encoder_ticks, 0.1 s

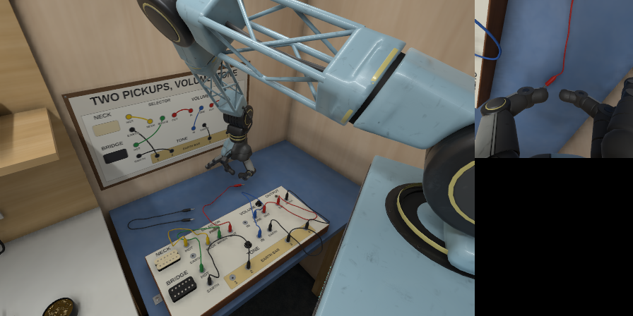R joints 1 72 -39 100 75 39 -87, 613 -328 59, 1 0 -100, 100 2 1, 18, tips 0 -22 158, 30 125 157, 0 19 160, -30 125 157. Torso joints 777. Base. Camera 182 341 724, 44 -68 -59, -84 -55 2
2058,2869,1602,3191,2905,2487,1059,18,0,-22,158,30,125,157,0,19,160,-30,125,157,777,0,0,2048

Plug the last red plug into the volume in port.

2047,2875,1588,3193,2918,2499,1169,18,0,-22,158,30,125,157,0,19,160,-30,125,157,776,0,0,2048
